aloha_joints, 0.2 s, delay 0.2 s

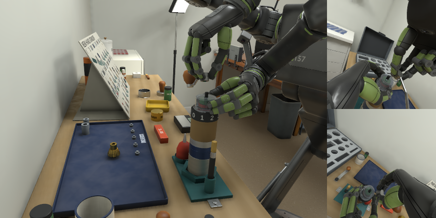R joints 111 11 -93 92 73 -95 97, 512 6 238, 1 0 -100, 95 -31 1, 9, tips 15 36 124, 23 59 124, 6 62 126, -10 43 56, -22 42 51. L joints 109 -1 -126 113 42 -110 -150, 513 25 175, 90 -23 -38, -31 -94 -16, 45, tips 25 -19 124, 25 -79 126, 10 -80 126, -10 -43 56, -22 -42 51. Torso joints 359. Base. Camera 859 405 350, -49 -80 -35, -86 51 3
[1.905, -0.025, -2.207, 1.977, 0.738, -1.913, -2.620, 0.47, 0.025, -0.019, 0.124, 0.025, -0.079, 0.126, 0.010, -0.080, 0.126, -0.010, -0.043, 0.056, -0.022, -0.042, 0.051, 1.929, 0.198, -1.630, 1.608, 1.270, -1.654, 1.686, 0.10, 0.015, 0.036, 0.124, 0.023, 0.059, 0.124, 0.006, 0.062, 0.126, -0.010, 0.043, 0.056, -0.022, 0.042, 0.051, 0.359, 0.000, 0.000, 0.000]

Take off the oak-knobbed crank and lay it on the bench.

[1.928, -0.013, -2.187, 1.984, 0.752, -1.906, -2.636, 0.72, 0.016, -0.005, 0.125, 0.023, -0.089, 0.126, 0.007, -0.089, 0.125, -0.010, -0.041, 0.063, -0.021, -0.039, 0.057, 1.913, 0.439, -1.667, 1.901, 1.228, -1.599, 1.697, 0.00, 0.016, 0.055, 0.117, 0.022, 0.052, 0.122, 0.005, 0.049, 0.119, -0.010, 0.043, 0.056, -0.021, 0.041, 0.051, 0.359, 0.000, 0.000, 0.000]
